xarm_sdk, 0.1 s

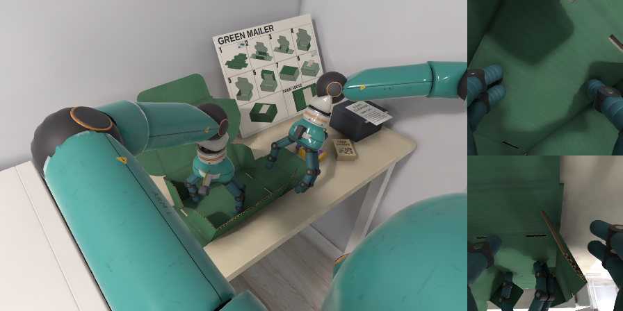R 465 -197 41, 0 49 -87, -100 -3 -1, 90, tips 0 -54 145, 12 53 147, -12 53 147. L 517 -22 19, 3 -7 -100, 81 59 -2, 84, tips 0 51 145, 12 -50 147, -12 -49 147. Base. Camera 62 297 617, 60 -49 -64, -62 -78 2
right.set_servo_cartesian([465.1, -197.0, 41.4, -179.2, 29.4, -88.1])
right.set_gripper_position(603)
right.move_thumb(0.0, -53.8, 145.4)
right.move_index(11.5, 52.7, 146.5)
right.move_middle(-11.5, 52.8, 146.6)
left.set_servo_cartesian([516.8, -22.0, 19.5, -178.8, 4.0, 126.4])
left.set_gripper_position(564)
left.move_thumb(0.0, 51.1, 145.3)
left.move_index(11.5, -49.8, 146.6)
left.move_middle(-11.5, -49.4, 146.5)
base.move(0.0, 0.0, 0.0)

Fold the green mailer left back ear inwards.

right.set_servo_cartesian([477.8, -213.4, 34.1, -179.8, 30.2, -88.1])
right.move_thumb(0.0, -53.4, 145.0)
right.move_index(11.5, 52.4, 146.4)
right.move_middle(-11.5, 53.2, 146.6)
left.set_servo_cartesian([517.5, -20.8, 9.6, -177.0, 3.9, 126.0])
left.set_gripper_position(591)
left.move_thumb(0.0, 54.0, 146.1)
left.move_index(11.5, -50.3, 146.1)
left.move_middle(-11.5, -49.8, 146.5)
